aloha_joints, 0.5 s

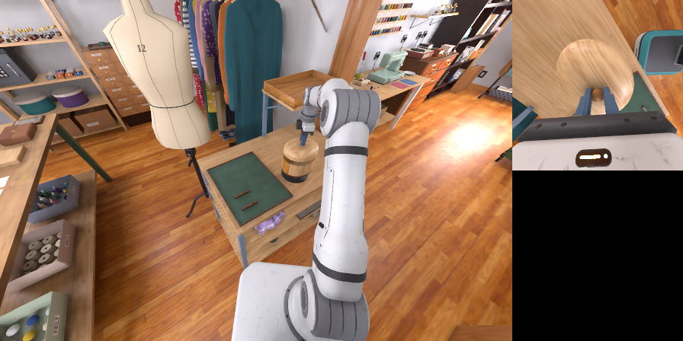R joints 1 41 73 0 66 85, 705 -10 235, 0 0 -100, -100 -6 0, 21. Torso joints 526. Camera 4 157 757, 68 6 -73, 9 -100 0
[0.015, 0.718, 1.267, 0.001, 1.161, 1.492, 0.19, 0.526]

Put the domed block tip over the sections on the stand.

[0.015, 0.719, 1.296, 0.002, 1.122, 1.500, 0.00, 0.526]
